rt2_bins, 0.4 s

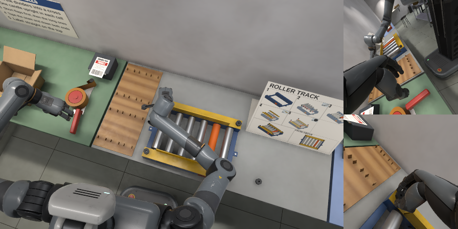R 613 -21 84, 0 0 -100, 99 15 0, 19, tips 16 28 123, 25 64 124, 6 64 124, -14 43 56. L 400 382 210, 1 1 -100, 0 100 1, 43, tips 17 -17 124, 26 -76 125, 6 -76 125, -13 -40 66. Base. Camera 121 -177 1221, 35 8 -93, 21 -98 -1

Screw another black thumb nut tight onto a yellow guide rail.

0 128 129 131 128 128 92 243 128 128 128 128 129 129 128 128 128 128 128 128 128 128 128 128 128 128 141 128 128 128 128 128 128 128 128 128 128 128 128 128 128 128
